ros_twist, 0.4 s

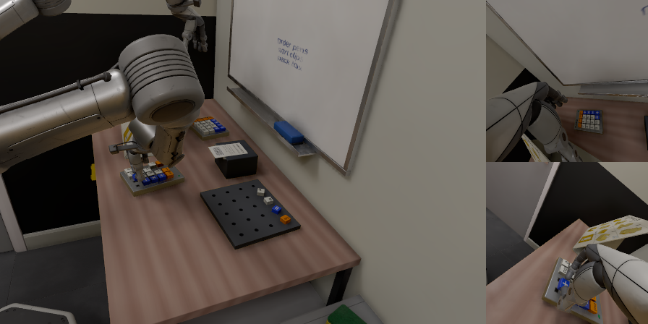R 511 -2 819, 1 4 -100, 15 99 4, 6, tips 17 35 122, 19 66 124, 7 48 72, -10 44 64. L 799 162 1113, 0 0 -100, -87 -50 0, 104, tips 9 10 133, 25 -112 135, 6 -113 135, -11 -113 131. Base. Camera 214 -817 1379, 56 65 -51, 79 -61 8

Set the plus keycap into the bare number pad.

right_twist: {linear: {x: -0.001, y: 0.001, z: -0.032}, angular: {x: -0.01, y: 0.01, z: 0.00}}
right_gripper: {position: 0.000}
right_thumb: {thumb_x: 0.000, thumb_y: 0.000, thumb_z: 0.000}
right_index: {index_x: 0.000, index_y: 0.000, index_z: 0.000}
right_middle: {middle_x: 0.000, middle_y: 0.000, middle_z: 0.000}
right_ring: {ring_x: 0.000, ring_y: 0.000, ring_z: 0.000}
left_twist: {linear: {x: 0.000, y: 0.000, z: 0.000}, angular: {x: 0.00, y: 0.00, z: 0.00}}
left_gripper: {position: 0.104}
left_thumb: {thumb_x: 0.000, thumb_y: 0.000, thumb_z: 0.000}
left_index: {index_x: 0.000, index_y: 0.000, index_z: 0.000}
left_middle: {middle_x: 0.000, middle_y: 0.000, middle_z: 0.000}
left_ring: {ring_x: 0.000, ring_y: 0.000, ring_z: 0.000}
cmd_vel: {linear: {x: 0.000, y: 0.000}, angular: {z: 0.000}}
